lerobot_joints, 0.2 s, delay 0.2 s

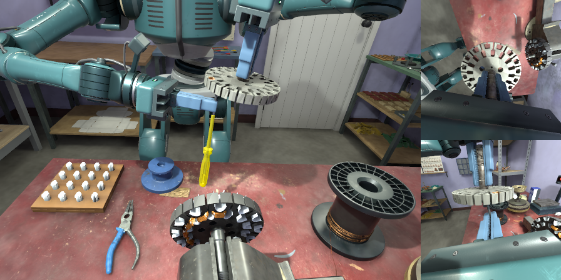R joints 62 35 -79 104 -48 19 -76, 441 87 255, 9 99 -13, 98 -7 16, 3. L joints 98 42 -78 103 -75 99 -48, 433 144 321, -3 -14 -99, 92 -38 3, 17. Torso joints 391. Base. Camera 844 77 432, -85 3 -53, 0 100 4
{"right_j1.pos": 62.2, "right_j2.pos": 34.6, "right_j3.pos": -78.6, "right_j4.pos": 104.3, "right_j5.pos": -48.1, "right_j6.pos": 19.0, "right_j7.pos": -75.6, "right_grip.pos": 3, "left_j1.pos": 97.7, "left_j2.pos": 41.7, "left_j3.pos": -77.6, "left_j4.pos": 103.3, "left_j5.pos": -75.1, "left_j6.pos": 99.3, "left_j7.pos": -47.9, "left_grip.pos": 15, "t1.pos": 391.5, "forward.pos": 0.0, "left.pos": 0.0, "turn_left.pos": 0.0}

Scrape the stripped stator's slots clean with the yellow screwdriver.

{"right_j1.pos": 60.4, "right_j2.pos": 34.3, "right_j3.pos": -76.8, "right_j4.pos": 102.7, "right_j5.pos": -47.6, "right_j6.pos": 21.1, "right_j7.pos": -77.8, "right_grip.pos": 0, "left_j1.pos": 98.1, "left_j2.pos": 41.8, "left_j3.pos": -77.4, "left_j4.pos": 103.7, "left_j5.pos": -75.4, "left_j6.pos": 99.2, "left_j7.pos": -47.1, "left_grip.pos": 0, "t1.pos": 392.1, "forward.pos": -0.1, "left.pos": 0.1, "turn_left.pos": 0.0}
